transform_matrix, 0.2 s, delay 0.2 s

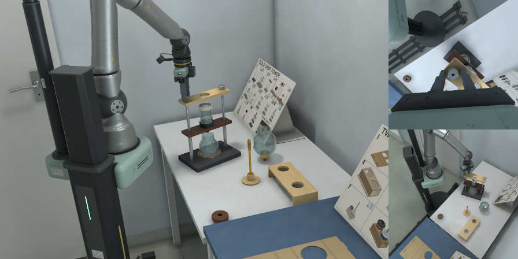R 333 -145 307, 0 0 -100, 98 21 0, 38. Base. Camera -1237 -926 954, 82 40 -41, 40 -91 -9
matrix: -0.207 0.978 -0.002 0.333 0.978 0.207 0.001 -0.145 0.002 -0.001 -1.000 0.307; gripper: 0.038
base: 0.000 0.000 0.000

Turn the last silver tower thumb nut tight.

matrix: -0.655 0.755 -0.002 0.333 0.755 0.655 0.001 -0.145 0.003 -0.001 -1.000 0.307; gripper: 0.000
